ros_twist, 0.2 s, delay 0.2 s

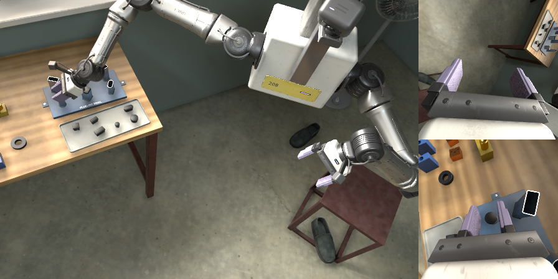R 271 -842 84, 38 -68 -62, -87 -49 0, 35. L 427 83 319, 17 -54 -83, -51 -77 39, 94. Camera 968 -264 1175, -53 2 -85, -22 96 16

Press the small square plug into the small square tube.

right_twist: {linear: {x: 0.004, y: 0.004, z: 0.048}, angular: {x: 0.00, y: 0.00, z: 0.00}}
right_gripper: {position: 0.035}
left_twist: {linear: {x: 0.000, y: -0.001, z: 0.000}, angular: {x: 0.00, y: 0.00, z: 0.00}}
left_gripper: {position: 0.094}
